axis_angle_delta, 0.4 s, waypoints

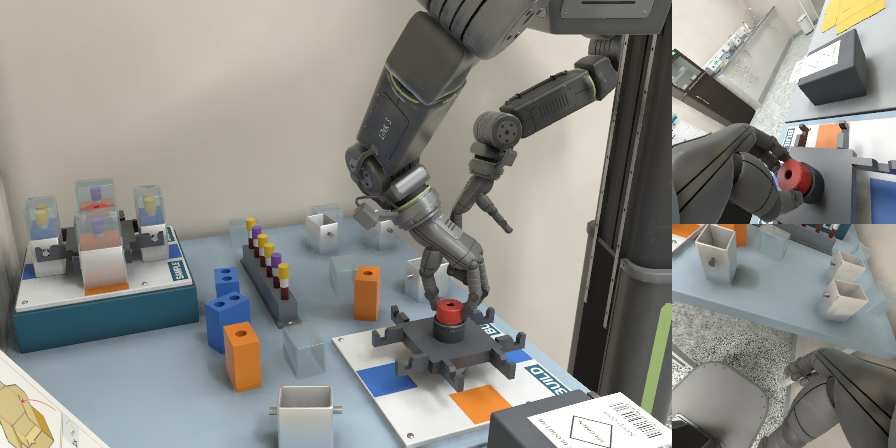R 118 -130 838, -39 22 -90, 92 1 -39, 81, tips 13 -10 103, 18 89 104, 3 90 105, -11 90 102, -24 88 86. L 247 267 911, -1 -2 -100, 92 -38 0, 21, tips 12 -22 104, 20 -59 106, 4 -54 105, -8 -36 47, -18 -35 42. Base. Camera 383 956 1287, 1 -93 -36, -100 -1 0

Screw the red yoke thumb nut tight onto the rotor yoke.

right position: -0.1 0.0 0.0; rotation: -0.81 0.59 -0.01 0.1; thumb: 0.0 0.0 0.0
left position: 0.0 0.3 0.1; rotation: 0.12 0.01 -0.99 5.6; gripper: 0.0; thumb: 0.2 -2.6 -1.0; index: -0.2 1.7 -0.6; middle: 0.1 1.2 -0.6; ring: 0.0 0.1 0.0; little: 0.0 0.0 0.0
base: 0.0 0.0 0.0
